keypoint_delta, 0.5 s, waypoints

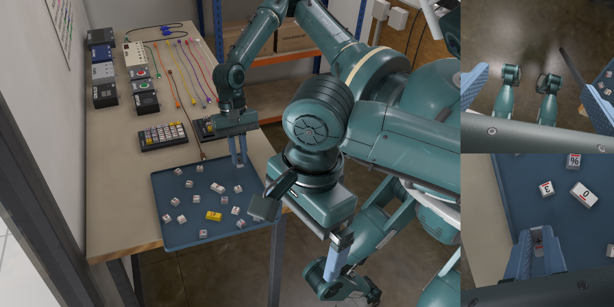R 0 609 712, 9 94 -33, -96 0 -28, 14. L 82 419 313, 0 100 0, -53 0 85, 110. Base. Camera 1465, -2 64 77, 100 4 0

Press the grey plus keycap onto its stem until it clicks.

R500492626427499484442500532 L500500500 B500500500
